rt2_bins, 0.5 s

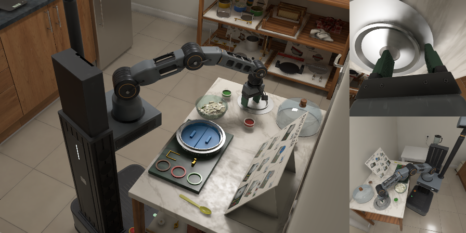R 582 -312 23, -5 1 -100, -98 19 5, 66. Base. Camera -742 -1157 1222, 52 55 -65, 74 -68 2

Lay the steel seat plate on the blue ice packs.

0 128 128 121 128 128 128 186 128 128 128
